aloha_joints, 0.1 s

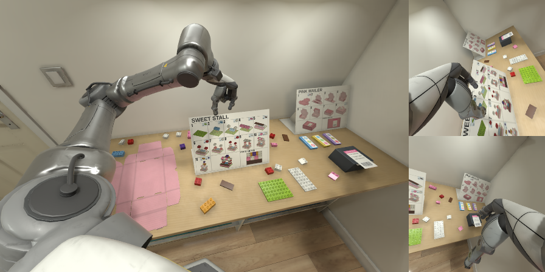R joints 66 75 -30 123 76 -96 58, 598 -312 435, 0 0 -100, 100 0 0, 104, tips 9 -10 133, 25 112 135, 7 113 135, -11 113 131. L joints 62 66 -32 134 75 -89 50, 563 197 371, 0 1 -100, -91 42 0, 33, tips 13 -17 134, 16 -84 135, 6 -47 81, -11 -43 72. Torso joints 713. Base. Head 29 41. Camera 130 40 639, 66 36 -66, 48 -88 0
[1.080, 1.160, -0.556, 2.330, 1.315, -1.549, 0.875, 0.32, 0.013, -0.017, 0.134, 0.016, -0.084, 0.135, 0.006, -0.047, 0.081, -0.011, -0.043, 0.072, 1.143, 1.312, -0.518, 2.154, 1.330, -1.679, 1.014, 1.00, 0.009, -0.010, 0.133, 0.025, 0.112, 0.135, 0.007, 0.113, 0.135, -0.011, 0.113, 0.131, 0.713, 0.000, 0.000, 0.000, 0.504, 0.720]

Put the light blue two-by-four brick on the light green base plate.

[0.886, 1.287, -0.449, 2.394, 1.391, -1.400, 0.687, 0.27, 0.013, -0.015, 0.134, 0.016, -0.083, 0.135, 0.006, -0.047, 0.080, -0.011, -0.043, 0.071, 1.144, 1.312, -0.519, 2.155, 1.330, -1.681, 1.015, 1.00, 0.009, -0.010, 0.133, 0.025, 0.112, 0.135, 0.007, 0.113, 0.135, -0.011, 0.113, 0.131, 0.713, 0.000, 0.000, 0.000, 0.503, 0.720]
